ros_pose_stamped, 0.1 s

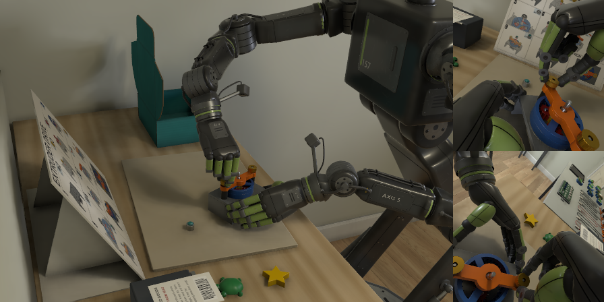R 481 42 909, -1 -1 -100, -15 99 -1, 5, tips 14 32 124, 16 60 125, 6 44 69, -10 40 61, -21 40 55. L 423 49 849, 41 -74 -53, -88 -48 -1, 96, tips 16 16 121, 22 -111 121, 5 -111 125, -11 -103 122, -28 -104 103. Base. Camera 826 994 1529, -30 -83 -48, -95 32 5
right_pose: {position: {x: 0.4813, y: 0.0416, z: 0.9091}, orientation: {x: 0.078, y: -0.997, z: 0.003, w: 0.004}}
right_gripper: {position: 0.0053}
right_thumb: {thumb_x: 0.0135, thumb_y: 0.0317, thumb_z: 0.1239}
right_index: {index_x: 0.0163, index_y: 0.0603, index_z: 0.1254}
right_middle: {middle_x: 0.0062, middle_y: 0.0438, middle_z: 0.0694}
right_ring: {ring_x: -0.0096, ring_y: 0.0401, ring_z: 0.0608}
right_little: {little_x: -0.0207, little_y: 0.0399, little_z: 0.0548}
left_pose: {position: {x: 0.4226, y: 0.0487, z: 0.8486}, orientation: {x: 0.752, y: -0.449, z: 0.416, w: 0.243}}
left_gripper: {position: 0.0960}
left_thumb: {thumb_x: 0.0163, thumb_y: 0.0164, thumb_z: 0.1209}
left_index: {index_x: 0.0220, index_y: -0.1112, index_z: 0.1206}
left_middle: {middle_x: 0.0050, middle_y: -0.1106, middle_z: 0.1246}
left_ring: {ring_x: -0.0114, ring_y: -0.1028, ring_z: 0.1221}
left_little: {little_x: -0.0281, little_y: -0.1035, little_z: 0.1027}
base: {forward: 0.0000, left: 0.0000, turn_left: 0.000}

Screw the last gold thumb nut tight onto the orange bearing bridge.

right_pose: {position: {x: 0.4827, y: 0.0406, z: 0.9092}, orientation: {x: -0.092, y: -0.996, z: 0.000, w: 0.002}}
right_gripper: {position: 0.0000}
right_thumb: {thumb_x: 0.0169, thumb_y: 0.0428, thumb_z: 0.1209}
right_index: {index_x: 0.0178, index_y: 0.0487, index_z: 0.1216}
right_middle: {middle_x: 0.0062, middle_y: 0.0438, middle_z: 0.0664}
right_ring: {ring_x: -0.0096, ring_y: 0.0401, ring_z: 0.0578}
right_little: {little_x: -0.0207, little_y: 0.0399, little_z: 0.0528}
left_pose: {position: {x: 0.4230, y: 0.0488, z: 0.8482}, orientation: {x: 0.754, y: -0.446, z: 0.415, w: 0.246}}
left_thumb: {thumb_x: 0.0159, thumb_y: 0.0041, thumb_z: 0.1238}
left_index: {index_x: 0.0198, index_y: -0.0972, index_z: 0.1246}
left_middle: {middle_x: 0.0046, middle_y: -0.0977, middle_z: 0.1265}
left_ring: {ring_x: -0.0110, ring_y: -0.1024, ring_z: 0.1222}
